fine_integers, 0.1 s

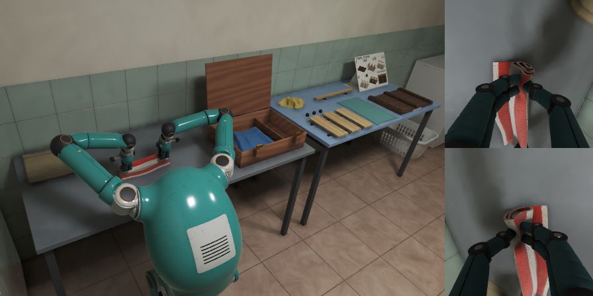R 512 -113 59, 42 -1 -91, -91 1 -42, 5, tips 0 -13 146, 12 10 146, -12 10 146. L 494 100 57, 41 0 -91, 91 0 41, 2, tips 0 15 147, 12 -4 147, -12 -5 148. Base. Camera -911 523 1153, 67 -49 -55, -55 -83 8
51240,-11342,5870,-19686,19932,-4448,542,0,-1281,14634,1152,959,14626,-1151,983,14590,49403,10012,5731,19944,19851,4179,221,0,1470,14659,1152,-420,14699,-1151,-501,14778,0,0,0

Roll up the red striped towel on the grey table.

50436,-11465,6188,-19495,19710,-4867,0,0,723,13635,1152,-390,14054,-1151,-279,14024,48645,10116,6050,19681,19589,4572,27,0,-635,13693,1151,935,14077,-1151,1086,14003,-18,1,0
